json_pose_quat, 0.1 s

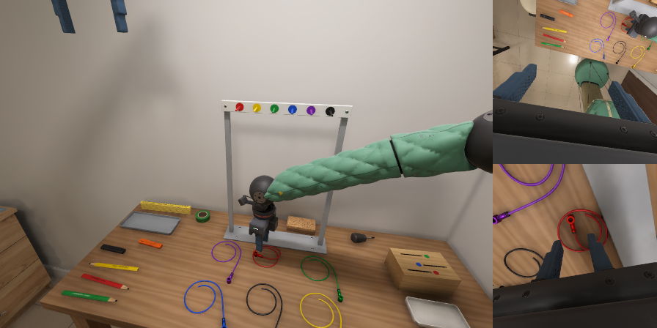R 724 84 69, 0 0 -100, 96 -27 0, 38. L 602 415 690, 0 0 -100, 0 -100 0, 110. Camera 152 23 651, 88 18 -45, 20 -98 0
{"right": {"position": [0.724, 0.084, 0.069], "rotation": [0.002, 0.797, 0.605, -0.002], "gripper": 0.038}, "left": {"position": [0.602, 0.415, 0.690], "rotation": [0.001, 1.000, 0.000, -0.001], "gripper": 0.110}}

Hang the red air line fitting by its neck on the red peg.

{"right": {"position": [0.723, 0.086, 0.053], "rotation": [-0.002, 0.797, 0.605, -0.001], "gripper": 0.020}, "left": {"position": [0.602, 0.416, 0.690], "rotation": [0.000, 1.000, 0.000, 0.000]}}
